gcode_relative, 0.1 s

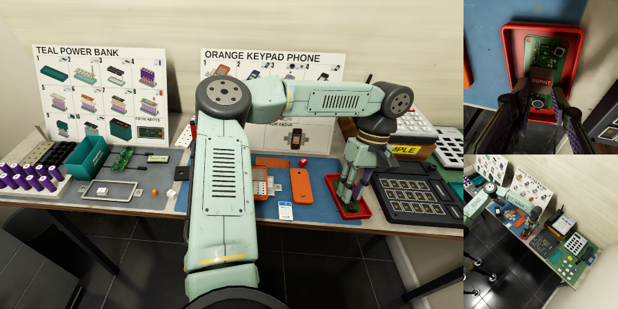R 604 -285 827, -32 6 -94, 16 -98 -12, 27. Base. Head 4 45. Camera 237 5 1320, 70 5 -71, 6 -100 0

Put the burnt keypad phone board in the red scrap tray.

G91 G1 X-0.3 Y0.0 Z-0.3 A0.0 B0.0 C0.7 S26.1
